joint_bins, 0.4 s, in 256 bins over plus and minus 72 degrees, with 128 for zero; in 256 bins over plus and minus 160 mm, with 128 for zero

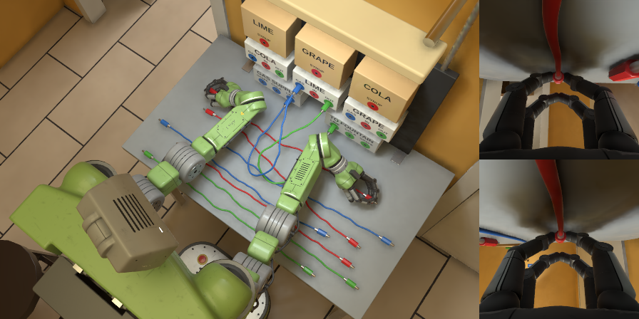R joints -9 25 38 22 -16 -117 50, 608 -321 27, -2 -83 -55, 100 -2 0, 11, tips 18 -11 145, 18 16 146, -18 5 142, -18 -5 142. L joints -5 23 39 23 -22 -107 39, 627 355 27, 5 83 -56, -100 6 0, 10, tips 18 11 145, 18 -15 146, -18 -5 142, -18 4 142. Torso joints 625. Base. Camera 75 -365 1571, 24 28 -93, 60 -79 -9

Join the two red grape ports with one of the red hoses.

127 104 153 142 135 114 125 1 128 121 134 128 137 137 128 137 136 128 119 137 127 102 153 144 133 116 122 0 128 134 134 128 122 138 128 122 137 128 134 137 128 128 128 128
